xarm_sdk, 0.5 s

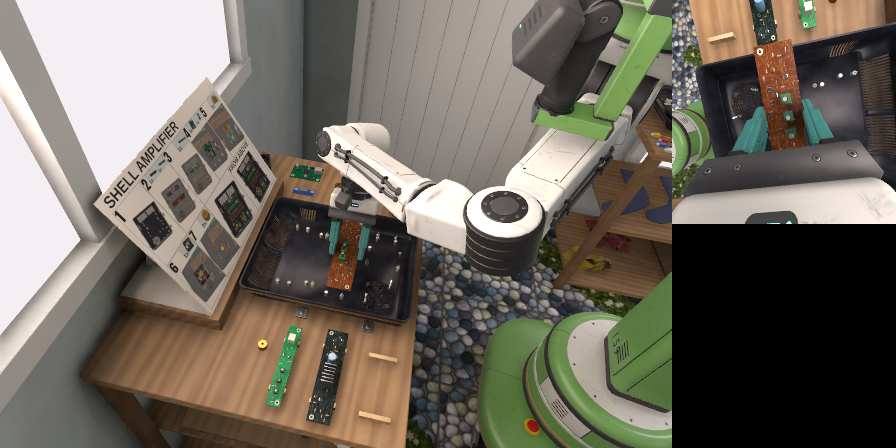R 694 234 103, -7 42 -91, 99 17 0, 49. Base. Camera 549 789 778, 21 -66 -72, -93 -37 7
arm.set_servo_cartesian([694.0, 233.8, 103.3, -179.9, -25.1, 99.5])
arm.set_gripper_position(442)
base.move(0.0, 0.0, 0.0)

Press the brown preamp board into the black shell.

arm.set_servo_cartesian([707.6, 214.7, 65.6, -179.9, -24.9, 99.5])
arm.set_gripper_position(344)
base.move(0.1, -0.1, 0.0)
